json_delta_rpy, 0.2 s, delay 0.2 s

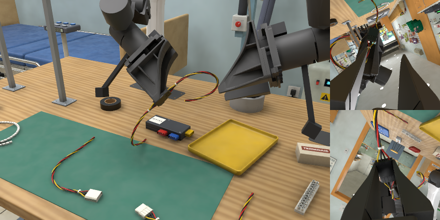R 381 -50 150, 18 88 -44, -78 -15 -61, 23. L 362 91 192, 37 -86 -34, 81 12 58, 50. Camera 805 279 393, -72 -53 -45, -59 81 0

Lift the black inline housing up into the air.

{"right": {"position": {"x": 13.8, "y": 12.0, "z": 3.2}, "rotation": {"roll": 4.8, "pitch": -12.3, "yaw": 5.4}, "grip": 0.17}, "left": {"position": {"x": 8.9, "y": -7.9, "z": -3.5}, "rotation": {"roll": 0.7, "pitch": -15.2, "yaw": -4.5}}}
